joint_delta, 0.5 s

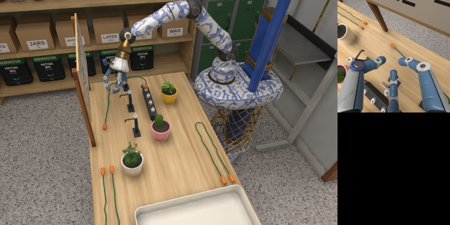R joints 8 37 15 76 25 44 77, 702 122 162, 40 44 -80, 10 -89 -44, 31, tips 0 -29 147, 18 11 146, -18 10 146. Torso joints 494. Base. Camera 752 1067 953, -23 -66 -71, -96 28 5

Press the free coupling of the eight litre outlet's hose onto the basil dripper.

R394596399402532494834501t500500500i500500500m500500500 B500500500
